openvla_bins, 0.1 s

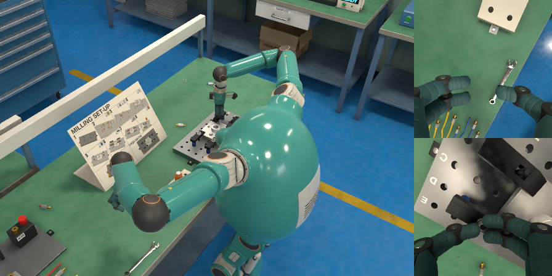R 55 -109 1995, -2 75 66, 4 67 -75, 2, tips 0 -12 129, 12 7 130, -12 7 130. L -270 252 1445, -2 75 66, 95 21 -21, 30, tips 0 24 130, 12 -23 131, -12 -23 131. Base. Camera 1311, 1 -75 -66

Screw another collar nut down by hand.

128 129 128 128 140 139 0 128 128 128 128 128 128 128 128 128 128 128 128 128 128 128 61 128 128 128 128 128 128 128 128 128 128 128 128
